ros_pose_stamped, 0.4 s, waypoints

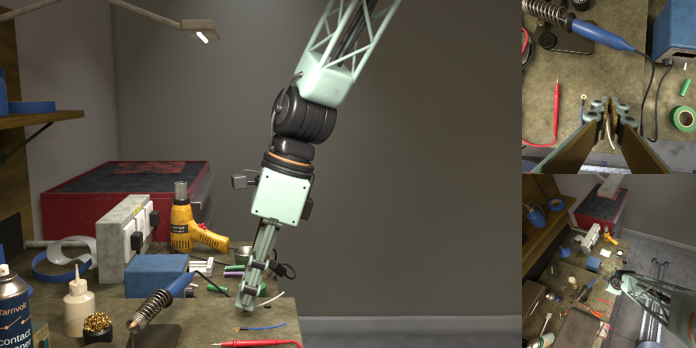R 706 -524 35, 29 -1 -96, -3 -100 0, 3. Camera 694 257 399, -2 -98 -18, -100 2 0
pose: {position: {x: 0.7058, y: -0.5236, z: 0.0354}, orientation: {x: 0.989, y: -0.016, z: 0.145, w: 0.001}}
gripper: {position: 0.0033}

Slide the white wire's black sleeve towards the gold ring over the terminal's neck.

pose: {position: {x: 0.7138, y: -0.5238, z: 0.0314}, orientation: {x: 0.990, y: -0.017, z: 0.143, w: 0.005}}
gripper: {position: 0.0000}
